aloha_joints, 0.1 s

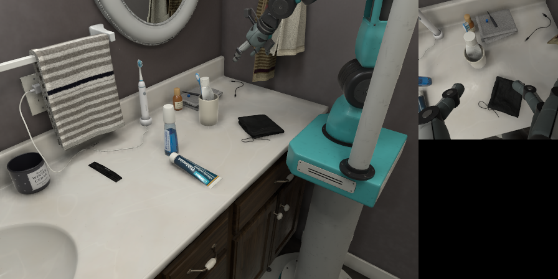R joints -31 -5 139 24 17 119, 373 75 281, 57 -11 -82, -19 -98 0, 63, tips 0 -40 122, 19 86 109, 0 38 123, -19 86 108. Camera -186 969 635, 52 -66 -54, -78 -62 0
[-0.548, -0.079, 2.423, 0.420, 0.290, 2.085, 0.60, 0.000, -0.040, 0.122, 0.019, 0.086, 0.109, 0.000, 0.038, 0.123, -0.019, 0.086, 0.108]

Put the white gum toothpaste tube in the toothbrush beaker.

done
